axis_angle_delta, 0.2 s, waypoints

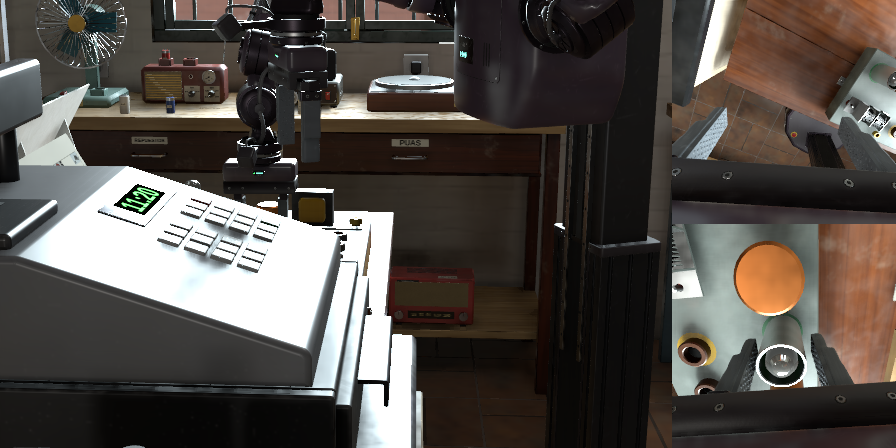R 474 -44 102, -1 1 -100, 93 -36 -1, 52. L 508 300 314, 0 0 -100, -2 -100 0, 110. Base. Camera 852 1580 561, -28 -92 -26, -96 29 0

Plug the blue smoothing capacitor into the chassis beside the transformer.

right position: -0.1 0.0 0.1; rotation: -0.07 -0.95 -0.31 0.2
left position: 0.0 0.0 0.0
base: 0.0 0.0 0.0
